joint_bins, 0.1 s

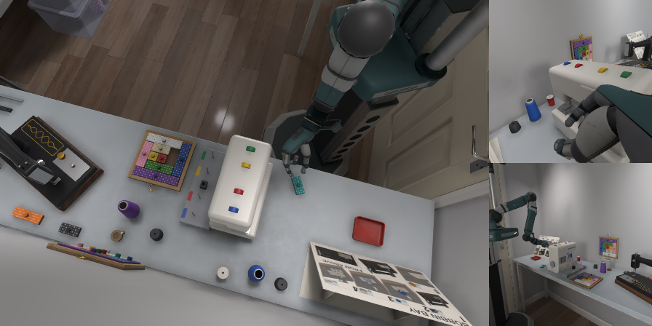R joints -43 56 141 -75 62, 349 321 223, 2 75 -66, 100 -3 0, 13, tips 15 27 124, 15 67 126, 6 44 74. Torso joints 838. Base. Camera 633 549 1141, -13 -31 -94, -96 27 5

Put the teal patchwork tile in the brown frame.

127 145 118 121 128 34 128 128 128 128 128 128 128 128 128 128 128 128 128
